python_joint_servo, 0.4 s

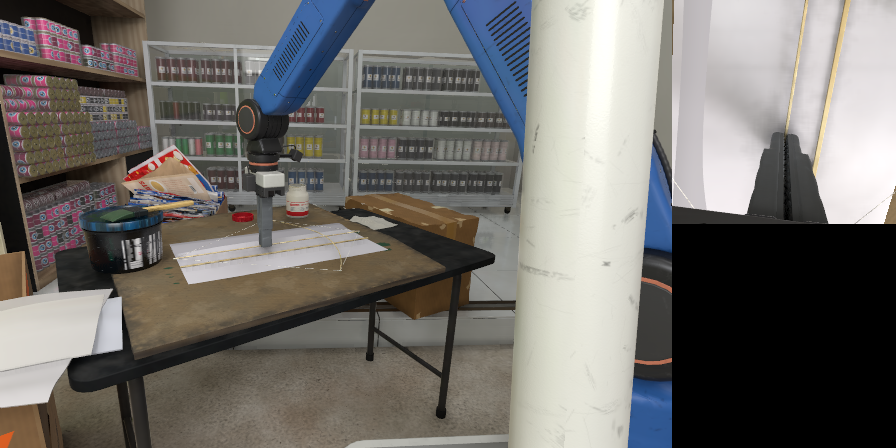R joints -44 28 106 0 46 109, 770 411 32, 0 0 -100, -90 -43 0, 2. Camera -115 324 327, 96 -8 -27, -8 -100 3
arm.servo_j([-0.768, 0.491, 1.846, -0.003, 0.800, 1.900])
arm.gripper.move(0.002)

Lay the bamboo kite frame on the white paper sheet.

arm.servo_j([-0.765, 0.493, 1.846, -0.003, 0.799, 1.898])
arm.gripper.move(0.000)
